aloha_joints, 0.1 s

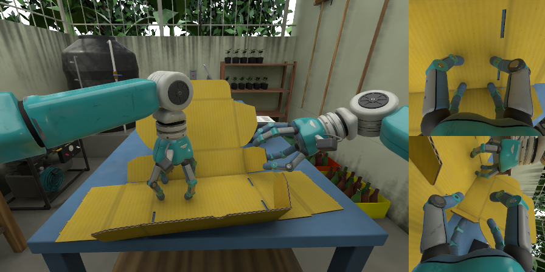R joints 34 22 -9 76 84 -76 -11, 546 -135 88, 17 88 -45, 85 11 52, 63, tips 0 -39 123, 38 0 123, 0 38 123, -37 0 123. L joints 58 12 -46 66 49 -97 8, 509 65 16, 0 0 -100, -74 67 0, 64, tips 0 39 123, 39 0 123, 0 -39 123, -39 0 123. Torso joints 466. Base. Head 0 22. Camera 168 0 277, 93 0 -38, 0 -100 0
[1.008, 0.204, -0.802, 1.157, 0.847, -1.700, 0.146, 0.51, 0.000, 0.039, 0.123, 0.039, 0.000, 0.123, 0.000, -0.039, 0.123, -0.039, 0.000, 0.123, 0.594, 0.388, -0.165, 1.319, 1.470, -1.323, -0.200, 0.50, 0.000, -0.039, 0.123, 0.038, 0.000, 0.123, 0.000, 0.038, 0.123, -0.037, 0.000, 0.123, 0.466, 0.000, 0.000, 0.000, 0.001, 0.385]

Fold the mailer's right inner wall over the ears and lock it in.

[1.002, 0.198, -0.808, 1.133, 0.848, -1.693, 0.138, 0.51, 0.000, 0.040, 0.123, 0.035, 0.000, 0.123, 0.000, -0.038, 0.124, -0.037, 0.000, 0.123, 0.635, 0.487, -0.190, 1.315, 1.472, -1.430, -0.390, 0.51, 0.000, -0.039, 0.124, 0.039, 0.000, 0.123, 0.000, 0.038, 0.123, -0.038, 0.000, 0.123, 0.466, 0.000, 0.000, 0.000, -0.002, 0.386]
